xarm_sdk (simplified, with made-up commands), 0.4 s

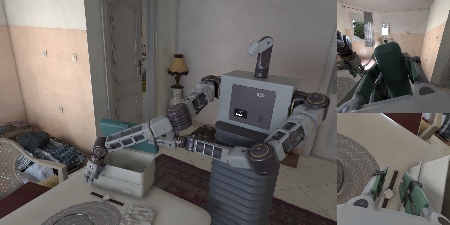R 638 -602 830, 7 -38 -92, -95 -30 6, 40. L 328 -446 1010, 32 -95 2, -89 -30 34, 54. Camera 1217 333 1612, -74 -56 -36, -61 79 3
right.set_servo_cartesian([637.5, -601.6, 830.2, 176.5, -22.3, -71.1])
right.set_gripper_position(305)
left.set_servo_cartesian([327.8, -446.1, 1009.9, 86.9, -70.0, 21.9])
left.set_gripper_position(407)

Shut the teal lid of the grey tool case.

right.set_servo_cartesian([627.5, -575.4, 878.0, 173.6, -21.2, -46.7])
right.set_gripper_position(664)
left.set_servo_cartesian([356.0, -439.4, 995.5, 90.2, -59.5, 18.3])
left.set_gripper_position(331)
